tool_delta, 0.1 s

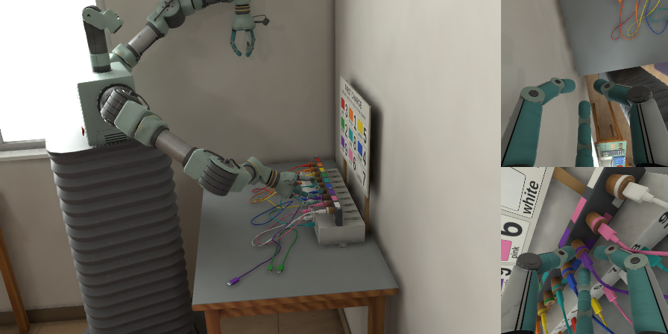R 169 790 1562, 88 48 4, -48 88 -2, 30, tips 0 -23 147, 20 12 147, -20 12 147. L -46 375 2043, 0 100 0, 37 0 -93, 30, tips 0 23 147, 20 -11 147, -20 -11 147. Camera 902, -3 39 92, 100 7 0

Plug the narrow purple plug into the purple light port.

R500507487479500500495t500504500i496497500m505497500 L500500500500500500501t500500500i501500500m500500500
